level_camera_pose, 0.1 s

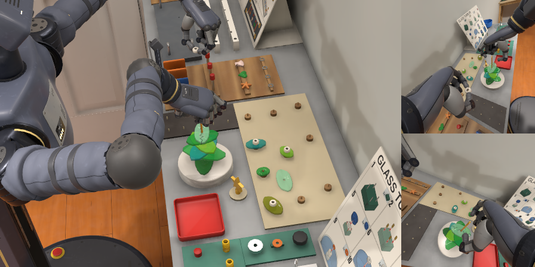R -79 1008 1101, 1 97 25, 100 0 -2, 30, tips 16 16 107, 16 78 107, 6 44 74, -10 40 66, -21 39 59. L -86 955 1280, -21 94 -27, -78 0 62, 4, tips 18 -33 106, 18 -60 108, 7 -43 67, -10 -41 60, -21 -41 54. Camera 2012, -5 69 72, 100 8 0
R480752525501597525600500498030t500500500i500500500m500500500r500500500l500500500 L478739570479594473422500562004t500500500i500500500m500500500r500500500l500500500

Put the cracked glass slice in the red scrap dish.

R480760525501597526600500498030 L479739571478594474422500562002t500499499i500503498l500500499
